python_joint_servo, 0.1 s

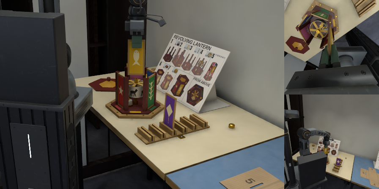R joints 70 -9 120 0 69 10, 167 -298 1110, 1 0 -100, -99 -17 -1, 3. Torso joints 506. Base. Camera -1200 -533 1449, 92 14 -37, 16 -99 2
arm.servo_j([1.228, -0.151, 2.092, 0.005, 1.197, 0.175])
arm.gripper.move(0.003)
torso.move(0.506)
base.move(0.000, 0.000, 0.000)

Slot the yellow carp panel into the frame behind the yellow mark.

arm.servo_j([1.231, -0.148, 2.103, 0.005, 1.183, 0.172])
arm.gripper.move(0.000)
